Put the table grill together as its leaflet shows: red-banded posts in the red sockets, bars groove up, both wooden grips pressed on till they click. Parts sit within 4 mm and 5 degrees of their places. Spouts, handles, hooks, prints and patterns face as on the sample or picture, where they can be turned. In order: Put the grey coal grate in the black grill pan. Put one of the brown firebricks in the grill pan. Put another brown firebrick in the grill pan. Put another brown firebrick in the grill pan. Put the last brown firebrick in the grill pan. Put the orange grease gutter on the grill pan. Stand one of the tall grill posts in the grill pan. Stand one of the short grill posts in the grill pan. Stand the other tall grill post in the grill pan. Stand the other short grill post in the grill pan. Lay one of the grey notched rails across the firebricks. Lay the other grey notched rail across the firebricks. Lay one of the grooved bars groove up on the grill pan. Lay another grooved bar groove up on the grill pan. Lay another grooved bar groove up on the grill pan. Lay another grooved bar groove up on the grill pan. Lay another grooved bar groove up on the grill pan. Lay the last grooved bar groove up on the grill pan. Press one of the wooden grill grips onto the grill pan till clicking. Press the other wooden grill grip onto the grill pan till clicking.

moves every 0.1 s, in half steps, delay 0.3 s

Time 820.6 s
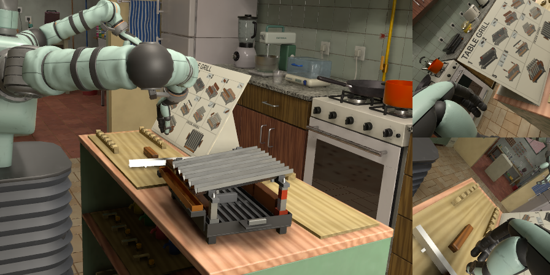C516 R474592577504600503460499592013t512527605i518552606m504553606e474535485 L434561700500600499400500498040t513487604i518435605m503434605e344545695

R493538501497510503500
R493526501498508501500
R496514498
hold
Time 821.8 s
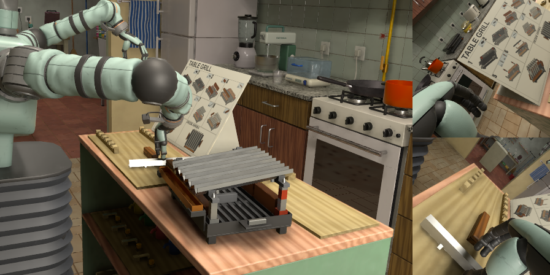C516 R472610578500600499470501595031t512518605i518561606m504561605e475543487 L434561701500600499400500498040t513487604i518435605m503434605e344545695

R506508501
R508502501
R510498502
R510498502
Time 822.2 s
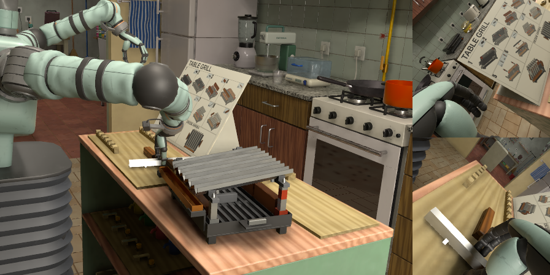C516 R473614578500600499470501595031t512518605i518561606m504561605e476546488 L434561701500600499400500498040t513487604i518435605m503434605e344545695

R510498502
hold
hold
Rt500505500i500495500m500497500
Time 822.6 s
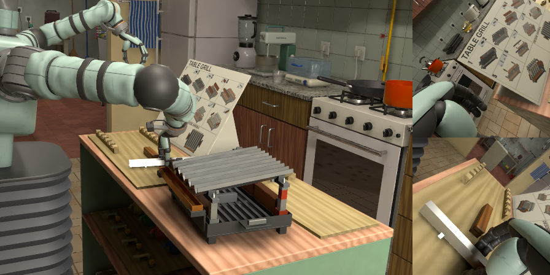C516 R475614579500600499470501595031t512518605i518561606m504561605e476546489 L434561701500600499400500498040t513487604i518435605m503434605e344545695

Rt500507500i500493500m500495500
Ri500493500
Rt500506500i500492499m500495500
Rt500505500i500492499m500495500
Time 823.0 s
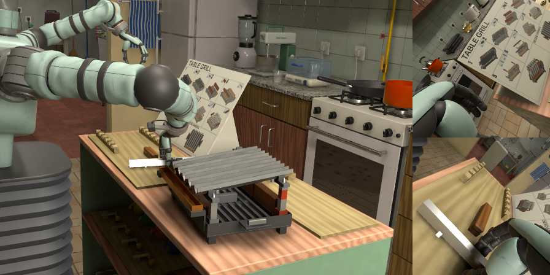C516 R475614579500600499470501595027t513520605i518559606m504560605e476547489 L434561701500600499400500498040t513487604i518435605m503434605e344545695

Rt500505500i500493500m500495500
Rt500506500i500495500m500495500
Rt500500499i500500499m500495500
Rt500503499i500496499m500499500
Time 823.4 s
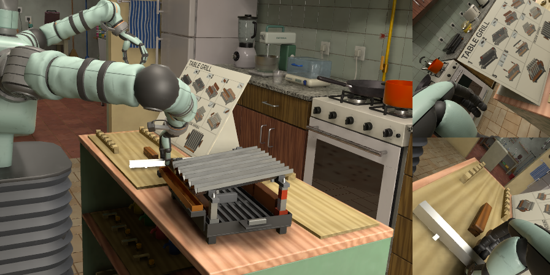C516 R475614579500600499470501595013t513526605i518550605m504554605e476547489 L434561701500600499400500498040t513487604i518435605m503434605e344545695

Rt501509497i499492498m500498499
Rm500498498
Rm500497498
Rt501509497i500496498m500496498
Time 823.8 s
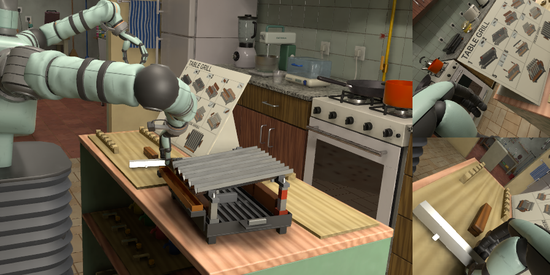C516 R475614579500600499470501595010t513527605i518548605m504552606e476547489 L434561701500600499400500498040t513487604i518435605m503434605e344545695

Rt501511497
R497496497t501512496i500496498m500495498
R497486497
R499472498t501513496i499494498m500494498
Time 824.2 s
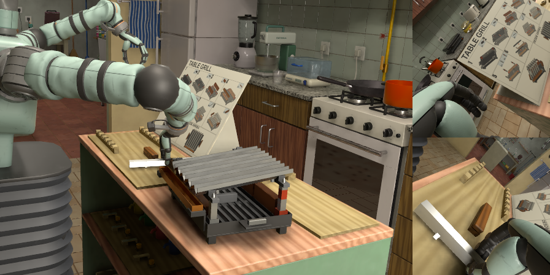C516 R475614579500600499470501595007t513528604i518544605m503552605e476547489 L434561701500600499400500498040t513487604i518435605m503434605e344545695

R499458498
R499452498t500510496i499491496
R499458498t502511496i499490496m500497499
R499470498t502512496i499489495
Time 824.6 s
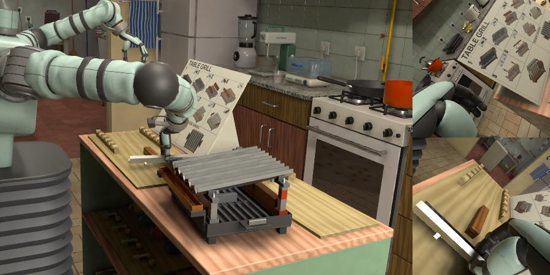C516 R475610579500600499470501595000t513534603i518544605m503548604e476545489 L434561701500600499400500498040t513487604i518435605m503434605e344545695

R499484498m500497499
hold
Rt503513495
hold
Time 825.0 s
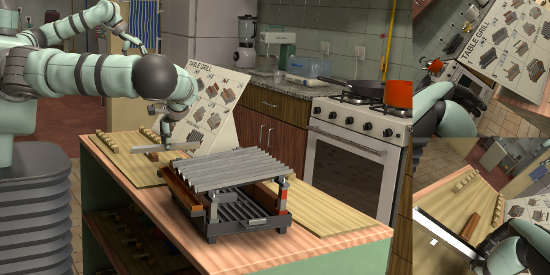C516 R475603579500600499470501595000t512534603i516543604m503547604e475541488 L434561701500600499400500498040t513487604i518435605m503434605e344545695

R497494497
R497480497
R498464494500496500500
R497454484500484500500
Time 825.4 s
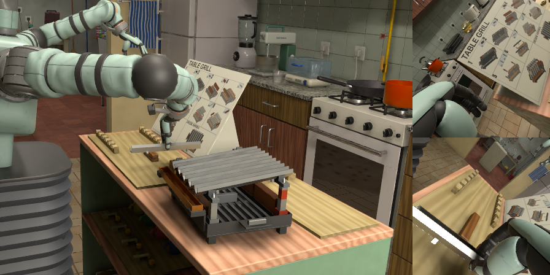C516 R475603579500600499470501595000t511534604i516543604m503547604e475541488 L434561701500600499400500498040t513487604i518435605m503434605e344545695

R499450473500474500500
R500460464500468500500
R500470462500464500500
R501474463500462500500
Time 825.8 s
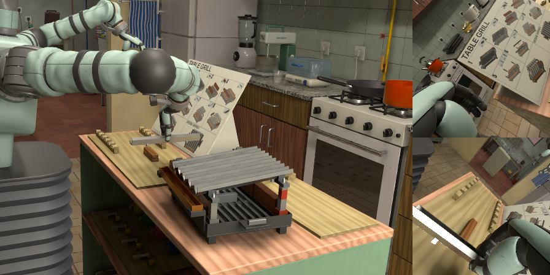C516 R475595577501600499462501593000t511534604i516543604m503547604e475538486 L434561701500600499400500498040t513487604i518435605m503434605e344545695

R501474463500462500500
R500474462500464500500
R498474463500464500500m500497498
R500474462498464501500
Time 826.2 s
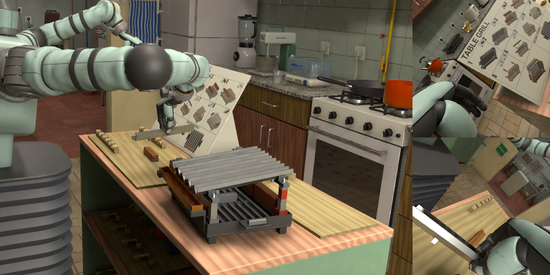C516 R476589569501600499439501579000t511534604i516543604m503547604e473536483 L434561701500600499400500498040t513487604i518435605m503434605e344545695

R500476462498462501500e500480503
R500476462498462501500e498480504
R500476462500464500500
R500476462500464500500
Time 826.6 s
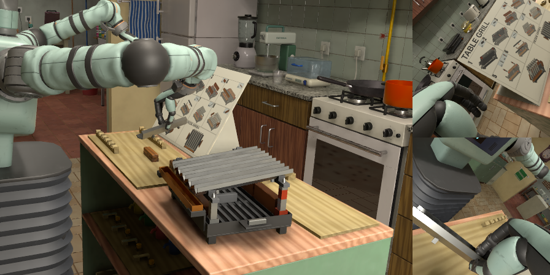C516 R476584561501600500420501560000t511534604i516543604m503546603e472533481 L434561700500600499400500498040t513487604i518435605m503434605e344545695

R500476462497464500500
R500474462497462500500
R501476463498462501500
R501478466498464501500
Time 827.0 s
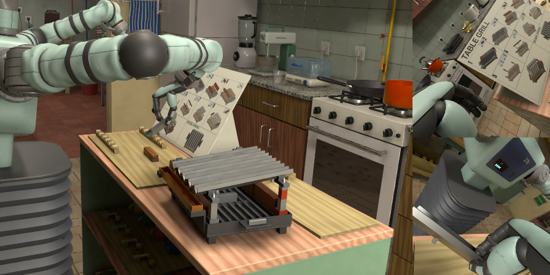C516 R476579553501600501406500535000t511534604i516543604m503547603e471530481 L434561701500600499400500498040t513487604i518435605m503434605e344545695

R502480468496464501500
R506482469494464502500
R509486473494464502500
R510488477491464502500
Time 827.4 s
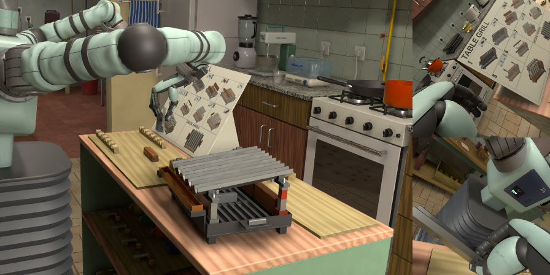C516 R476574545500600500400500508000t511534604i516543604m503546603e470527481 L434561701500600499400500498040t513487604i518435605m503434605e344545695

R512490480490464503500
R515492483490464503500
R514494486490464503500
R516498487487466503500
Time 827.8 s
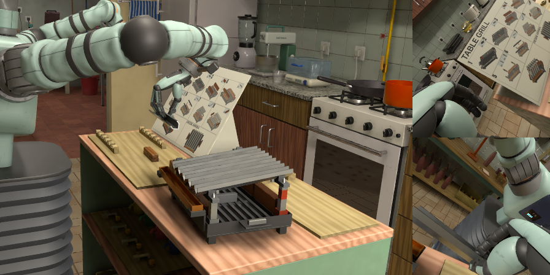C516 R479572540498600495402497481000t511534604i516543604m503546603e471523484 L434561700500600499400500498040t513487604i518435605m503434605e344545695

R518500491485466504500
R521502494485466504500e504466556
R522504495484468505500e499460562
R521504494483468504500
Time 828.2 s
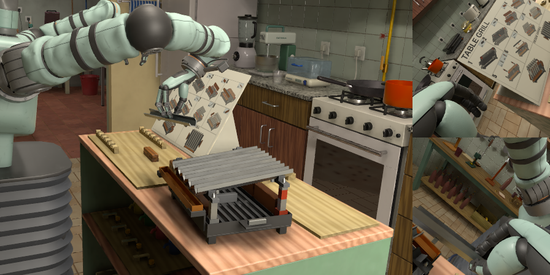C516 R482571537498599485410491456000t511534604i516543604m503546603e472518491 L434561701500600499400500498040t513487604i518435605m503434605e344545695

R519502495484466503500
R519502495485466504500
R521504494485468504500
R521504494484468503500
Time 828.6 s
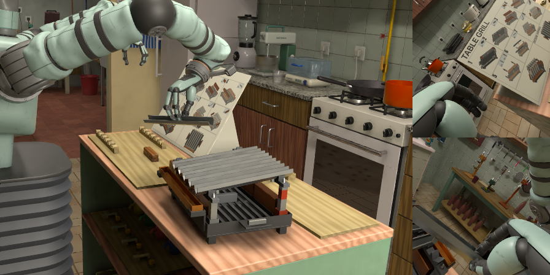C516 R487573535499596473424481437000t511534604i516543604m503546603e472511503 L434561701500600499400500498040t513487604i518435605m503434605e344545695

R521502494484466505500t502512495i501489495
R519502495484466505500
R519502495485468504500
R519504492485468504500i500491496
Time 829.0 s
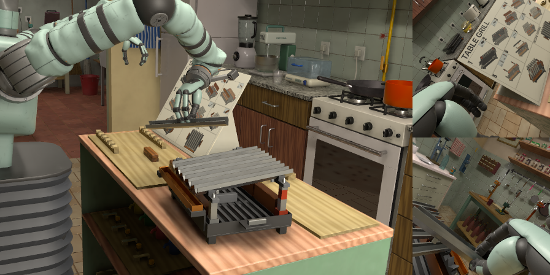C516 R493574534504592462443471423000t511534604i516543604m503546603e471507514 L434561701500600499400500498040t513487604i518435605m503434605e344545695

R519504492485468504500
R521504494485468504500i499492497
R521504494485466504500
R519504492484466505500
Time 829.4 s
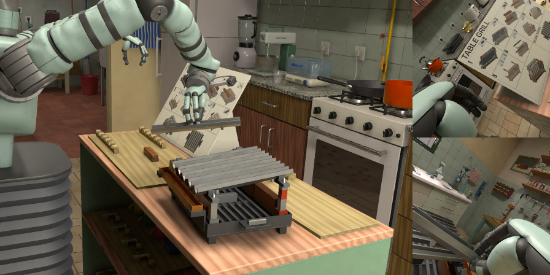C516 R497575533510587453465459416000t511533603i518542604m503547603e470505522 L434561701500600499400500498040t513487604i518435605m503434605e344545695

R518508493485468504500
R517520492487472503500
R515530493487476503500t504512496
R509532495491484502500
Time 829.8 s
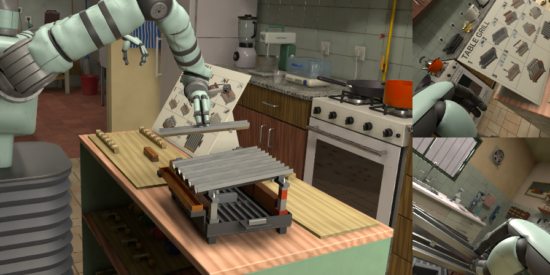C516 R503576532520582446488448416000t511534603i518543605m503547603e469505528 L434561701500600499400500498040t513487604i518435605m503434605e344545695

R502530496
R499516496e510518497
hold
R497498497
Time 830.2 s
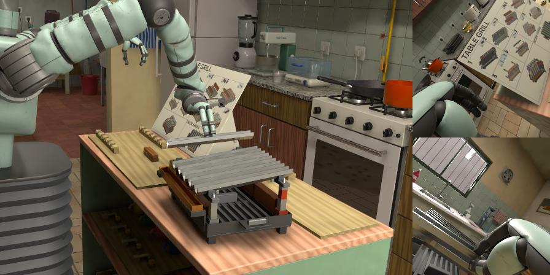C516 R506583531527578443501441419000t512533604i518543605m503547603e470508531 L434561701500600499400500498040t513487604i518435605m503434605e344545695

hold
R499498498502498499500
R500500497505498496500
R502504496506496495500
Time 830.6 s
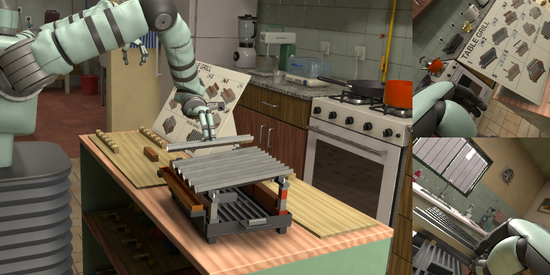C516 R506585531527578444501441419000t512533604i518543605m503547603e471510531 L434561701500600499400500498040t513487604i518435605m503434605e343545695

R503508495506496495500
R501510494t504513495i499491496m501496498
R499512496
R499512498
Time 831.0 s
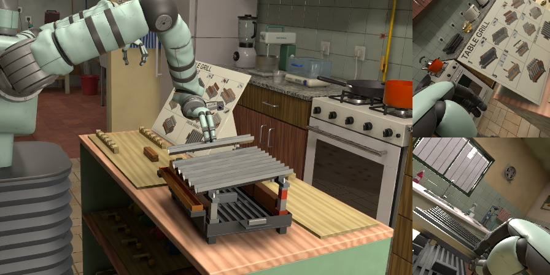C516 R506586531530579447502444417000t512533604i518543605m503547603e472511529 L434561701500600499400500498040t513487604i518435605m503434605e343545695

R499510498
R499508498
R497504497
hold
